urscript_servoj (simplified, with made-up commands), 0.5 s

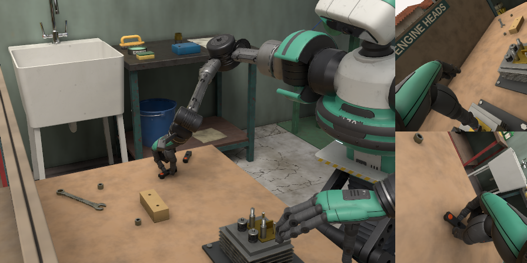R joints 91 92 -105 125 46 -95 111, 344 -469 798, -20 -5 -98, 25 -97 0, 6, tips 15 31 125, 16 62 126, 6 43 74, -9 40 66, -21 39 59. L joints 29 35 3 120 73 -81 -25, 503 189 965, 24 -25 -94, -57 75 -35, 96, tips 15 12 123, 21 -106 124, 4 -106 125, -13 -107 122, -28 -104 102. Torso joints 204. Base. Camera 1060 577 1441, -58 -72 -38, -78 63 -2
right: servoj([1.5825, 1.6102, -1.8245, 2.1827, 0.7962, -1.6585, 1.9361])
right: rq_move(239)
right: set_thumb([0.015, 0.031, 0.125])
right: set_index([0.016, 0.062, 0.126])
right: set_middle([0.006, 0.043, 0.074])
right: set_ring([-0.009, 0.040, 0.066])
right: set_little([-0.021, 0.039, 0.059])
left: servoj([0.4996, 0.6159, 0.0532, 2.0870, 1.2673, -1.4121, -0.4298])
left: rq_move(0)
left: set_thumb([0.015, 0.012, 0.123])
left: set_index([0.021, -0.106, 0.124])
left: set_middle([0.004, -0.106, 0.125])
left: set_ring([-0.013, -0.107, 0.122])
left: set_little([-0.028, -0.104, 0.102])
set_torso([0.204])
set_base([0.000, 0.000, 0.0000])

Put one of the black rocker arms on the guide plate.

right: servoj([1.5813, 1.6107, -1.8253, 2.1838, 0.7950, -1.6580, 1.9383])
right: rq_move(254)
right: set_thumb([0.016, 0.044, 0.121])
right: set_index([0.017, 0.049, 0.122])
right: set_middle([0.006, 0.043, 0.071])
right: set_ring([-0.010, 0.040, 0.063])
right: set_little([-0.021, 0.039, 0.056])
set_base([0.000, 0.000, -0.0004])
